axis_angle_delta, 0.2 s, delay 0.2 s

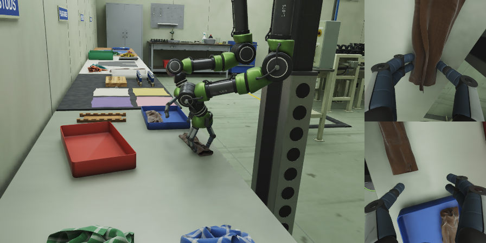R 331 -156 906, 25 32 -91, 97 -9 24, 85, tips 0 -52 145, 12 51 147, -12 50 147. L 278 64 839, 1 1 -100, -98 -21 -1, 44, tips 0 31 145, 12 -30 146, -12 -31 147. Base. Camera 637 1257 1316, -22 -93 -29, -98 21 4

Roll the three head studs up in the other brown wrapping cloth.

right position: 0.0 0.0 0.0; thumb: 0.0 0.0 0.0; index: 0.0 0.0 0.0; middle: 0.0 0.0 0.0
left position: -2.4 -0.7 0.0; rotation: -0.04 -0.01 1.00 12.6; gripper: 2.9; thumb: 0.0 -0.2 0.0; index: 0.0 0.3 0.0; middle: 0.0 0.2 -0.1
base: 0.0 0.0 0.0
